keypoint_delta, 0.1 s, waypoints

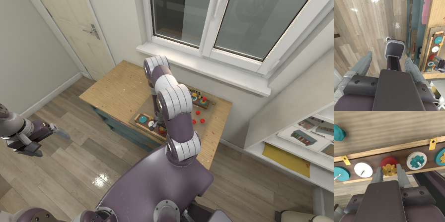R -33 807 376, 0 100 0, 87 0 -49, 40. L -451 490 157, 0 100 0, 73 0 68, 94. Base. Head -43 57. Camera 884, 0 84 54, 100 0 0

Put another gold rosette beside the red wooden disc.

R500519501505499495494499502 L500500501 B500500500 E502500
